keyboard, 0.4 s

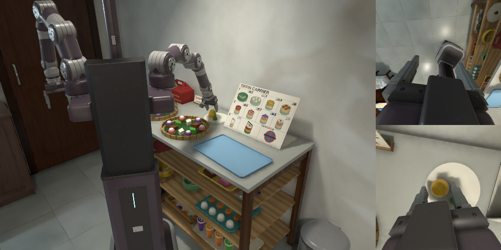R 150 730 1789, 23 87 44, 89 0 -46, 58. L -718 521 1406, 0 100 0, 90 0 44, 94. Base. Camera 790, -1 43 90, 100 3 0

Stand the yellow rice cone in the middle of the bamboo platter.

R> d4 f14 w7 j1 x18
